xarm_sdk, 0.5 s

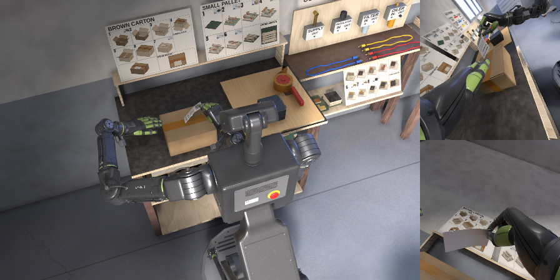R 510 53 231, 91 39 -18, 17 6 98, 0, tips 14 46 122, 16 54 125, 6 45 63, -10 43 56, -22 42 51. L 483 342 158, 8 -21 -97, -28 93 -23, 29, tips 56 -104 74, 27 -143 97, 4 -153 102, -18 -145 97, -40 -124 85. Base. Camera -690 320 1481, 62 -15 -77, -31 -95 -6
right.set_servo_cartesian([510.0, 52.8, 231.1, 100.3, -0.5, 113.0])
right.set_gripper_position(0)
right.move_thumb(14.0, 46.4, 122.4)
right.move_index(16.3, 53.8, 125.2)
right.move_middle(6.5, 45.1, 62.6)
right.move_ring(-10.3, 43.0, 55.6)
right.move_little(-22.1, 42.1, 51.1)
left.set_servo_cartesian([483.2, 341.7, 157.8, -166.8, 0.7, -163.2])
left.set_gripper_position(260)
left.move_thumb(56.0, -103.9, 74.1)
left.move_index(26.7, -143.3, 96.7)
left.move_middle(4.2, -153.1, 101.7)
left.move_ring(-17.5, -144.8, 96.9)
left.move_little(-39.8, -123.5, 84.7)
base.move(0.0, 0.0, 0.0)

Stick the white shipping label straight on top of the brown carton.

right.set_servo_cartesian([507.8, 102.8, 212.4, 96.1, -0.2, 113.4])
right.move_thumb(23.3, 79.8, 101.7)
right.move_index(27.6, 12.1, 94.3)
right.move_middle(6.5, 45.1, 62.4)
right.move_ring(-10.6, 42.4, 55.8)
right.move_little(-21.8, 42.1, 51.3)
left.set_servo_cartesian([483.7, 341.2, 157.5, -166.9, 0.7, -163.2])
left.set_gripper_position(258)
left.move_thumb(55.4, -103.5, 74.1)
left.move_index(27.0, -142.8, 97.2)
left.move_middle(4.1, -153.3, 102.4)
left.move_ring(-17.5, -145.2, 96.6)
